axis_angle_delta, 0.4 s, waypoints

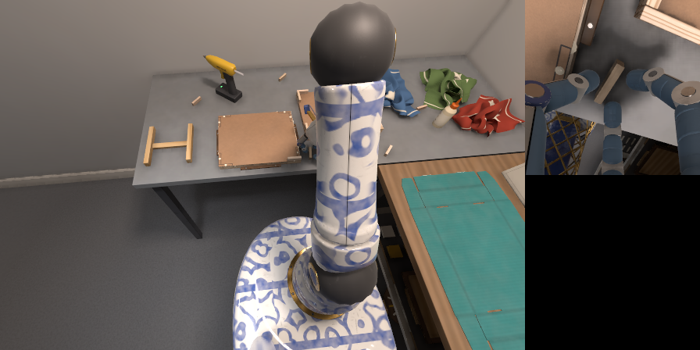R 470 -74 27, 10 5 -99, -16 -99 -6, 29, tips 0 -22 147, 20 11 147, -19 11 147. Base. Head -6 60. Camera 6 145 703, 49 -5 -87, -10 -100 0

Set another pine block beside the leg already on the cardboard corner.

position: 0.0 0.0 -1.0; rotation: 0.01 -1.00 0.00 0.2; gripper: 2.5; thumb: 0.0 0.3 0.0; index: -0.3 -0.2 0.0; middle: 0.2 -0.1 0.0
